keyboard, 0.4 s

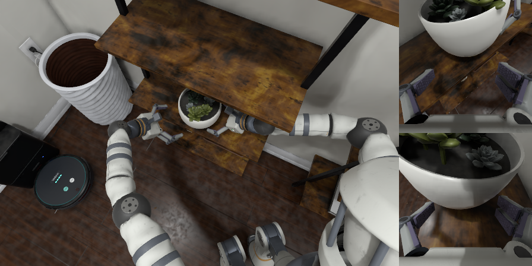R 72 796 376, -63 65 43, 46 -14 88, 120. L -100 786 348, 64 63 43, 42 18 -89, 120. Camera 831, 1 93 36, 100 -1 0

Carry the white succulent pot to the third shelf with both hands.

R> a6 r1 w1 L> d42 f4 w18
